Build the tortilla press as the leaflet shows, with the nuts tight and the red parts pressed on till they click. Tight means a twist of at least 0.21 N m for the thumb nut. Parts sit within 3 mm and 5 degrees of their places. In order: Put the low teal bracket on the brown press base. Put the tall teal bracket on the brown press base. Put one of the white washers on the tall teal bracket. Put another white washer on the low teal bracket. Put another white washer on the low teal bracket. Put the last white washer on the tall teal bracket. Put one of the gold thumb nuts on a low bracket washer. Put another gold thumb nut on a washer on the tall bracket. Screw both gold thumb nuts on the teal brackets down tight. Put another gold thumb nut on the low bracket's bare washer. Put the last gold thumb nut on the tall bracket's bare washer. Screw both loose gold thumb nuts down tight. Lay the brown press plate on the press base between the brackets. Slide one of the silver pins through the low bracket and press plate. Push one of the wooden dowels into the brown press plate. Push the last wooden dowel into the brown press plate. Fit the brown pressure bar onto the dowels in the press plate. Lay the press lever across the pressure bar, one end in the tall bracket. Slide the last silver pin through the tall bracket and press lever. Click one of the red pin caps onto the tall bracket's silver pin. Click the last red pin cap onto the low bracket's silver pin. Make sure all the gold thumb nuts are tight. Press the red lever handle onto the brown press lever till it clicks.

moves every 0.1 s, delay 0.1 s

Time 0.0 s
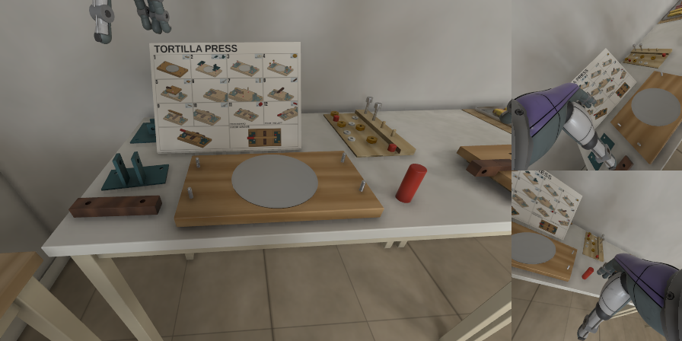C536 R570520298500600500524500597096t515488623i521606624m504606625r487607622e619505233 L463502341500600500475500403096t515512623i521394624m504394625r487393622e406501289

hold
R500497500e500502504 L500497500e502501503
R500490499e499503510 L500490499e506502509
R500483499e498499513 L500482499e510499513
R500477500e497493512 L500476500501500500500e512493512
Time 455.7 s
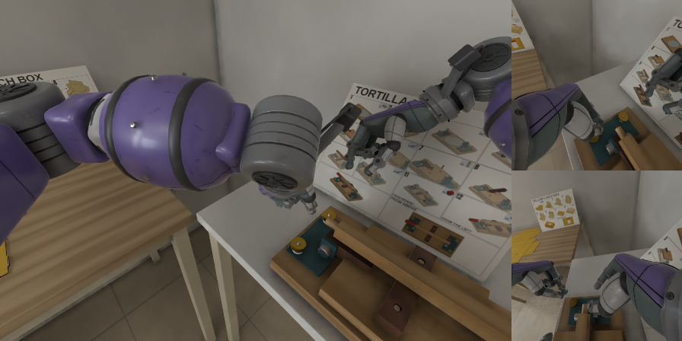C536 R552556338453574451452526584014t515526624i515567626m506544574r490540566e598537272 L525568325555584505548474416000t514461623i519451625m507456568r490459561e438526312

R542496464508511485500
R545494461509513482500
R546494460509514480500
R547496460507514479500e526486445
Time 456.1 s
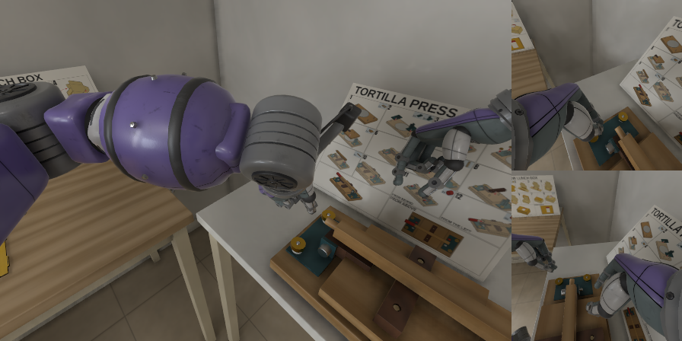C536 R569556324464588468472523593018t515524624i515570626m506544575r490540566e616537251 L525568325555584505548474416000t514461623i519451625m507456568r490459561e438526312

R547498460506514478500e520485446
R545502461505514477500
R546506460503514476500
R545510462501514477500
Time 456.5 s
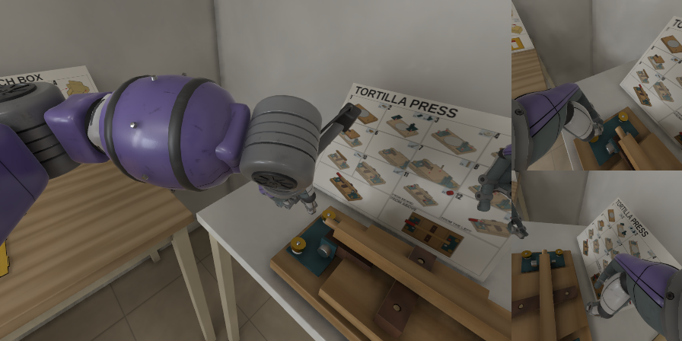C536 R591555307490598484501517599018t515523624i515570626m506544575r490540566e625531227 L525568325555584505548474416000t514461623i519451625m507456568r490459561e438526312

R544515463500514477500
R543519464498514477500
R543522466497514478500
R543525467496514479500
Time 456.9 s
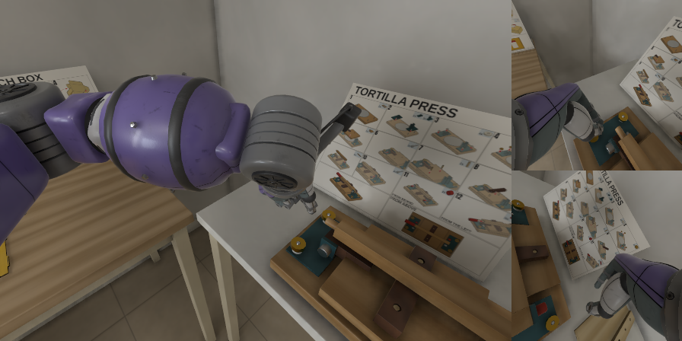C536 R612562290522596483527511596018t515523624i515570626m506544575r490540566e627529209 L525568325555584505548474416000t514461623i519451625m507456568r490459561e438526312

R542529467495513479500
R542532467494512480500
R541533469494512482500
R539534471494511484500
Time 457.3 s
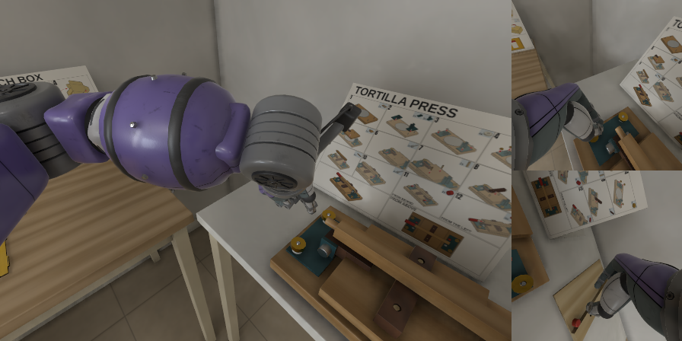C536 R632573275545584470548505588018t515523624i515570626m506544575r490540566e625528198 L525568325555584505548474416000t514461623i519451625m507456568r490459561e438526312

R537534472493510485500
R532528476494508488500
R524521482496506492500
R513511490498503496500
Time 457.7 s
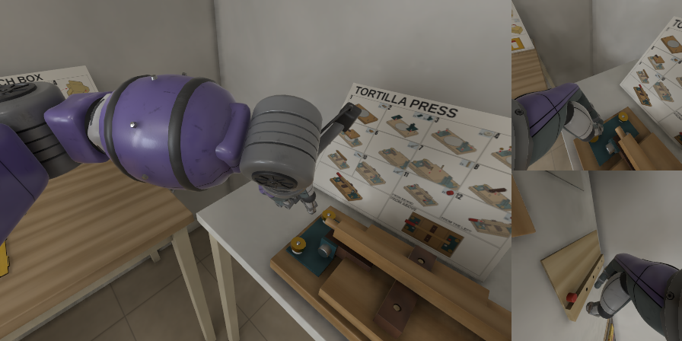C536 R648586263556570456561501579018t515523624i515570626m506544575r490540566e625528195 L525568325554584505548474416000t514461623i519450625m507456568r490459561e438526312

Lt501496499
hold
hold
R500508500 Li499499500
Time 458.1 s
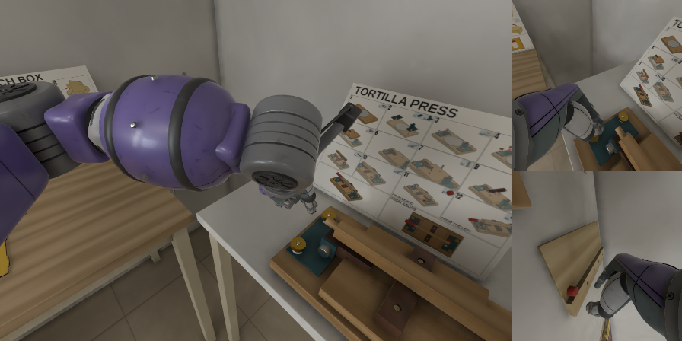C536 R652589260558567453563500577018t515523624i515570626m506544575r490540566e625528195 L525568325554584505548474416000t514461623i519450625m507456568r490459561e438526312

R500516500
R499519500
R499516500 Li500499500
R500514500
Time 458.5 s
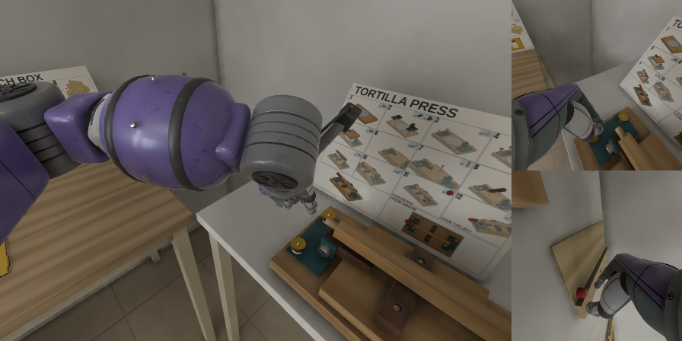C536 R651595260558567453563500577018t515523624i515570626m506544575r490540566e625530197 L525568325554584505548474416000t514461623i518450625m507456568r490459561e438526312

R500513500 Lt500497499
R500510500
R500507500 Li500498500
Li500498500
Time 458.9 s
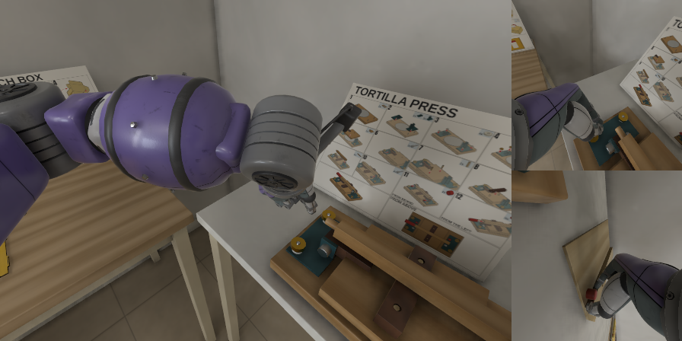C536 R652600260558567453563500577018t515523624i515570626m506544575r490540566e625532199 L525568325554584505548474416000t514461623i518450625m507456568r490459561e438526312

Lt501497499i500498500
Li500498500
Li500498500
Rt500503500i500496500 Li500498500
Rt500505500i500494500 Li500498500
Ri500494500 Li500498500
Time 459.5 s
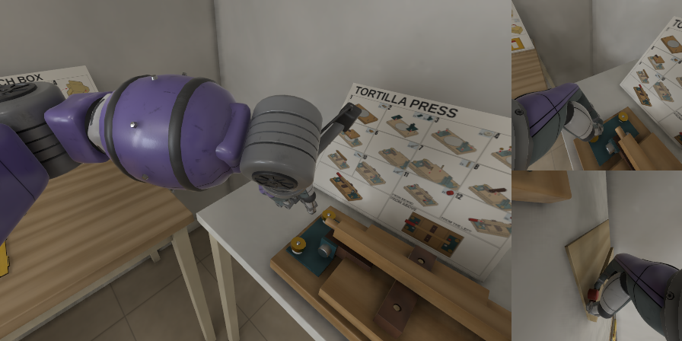C536 R651601260558567453563500577015t515526624i515567626m506544575r490540566e625532199 L525568325554584505548474416000t514461623i518450625m507456568r490459561e438526312

Rt499504500i500494500 Li500498500
Rt500504500i501494500 Li500498500
Ri501494500 Li500498500
Rt500501500i500497499 Li500498500
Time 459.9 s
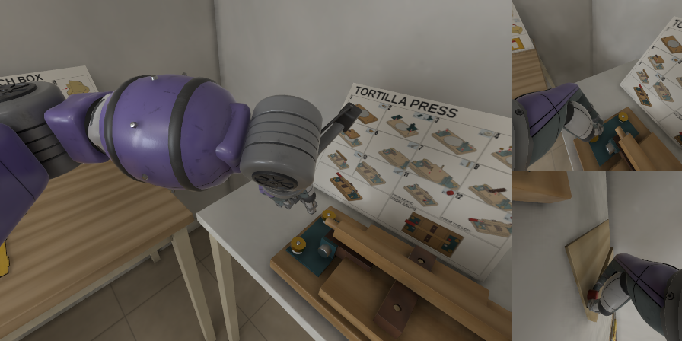C536 R652601260558567453563500577009t515529624i516561626m506544575r490540566e625532199 L525568325554584505548474416000t514461623i519450625m507456568r490459561e438526312

Rt501506498i501492497m500500498r500500499 Li500498500
Rt501513496i502487495m500500497r500500497 Li500498500
Rt502517495i503485495m500500497 Li500498500
Ri502486495m500500497r500500497 Li500498500
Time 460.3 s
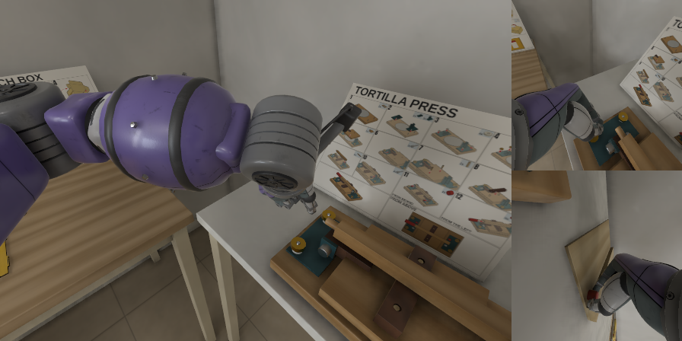C536 R652601260558567453563500577007t515529624i516559625m506544572r490540564e625532199 L525568325554584505548474416000t514461623i519450625m507456568r490459561e438526312

Rm500500497r500500497 Li500498500
Rm500500497 Li500498500
Rm500500497r500500497 Li500498500
Li500498500
R500499500m500500497r500501497 L500500500500502501500i500498500
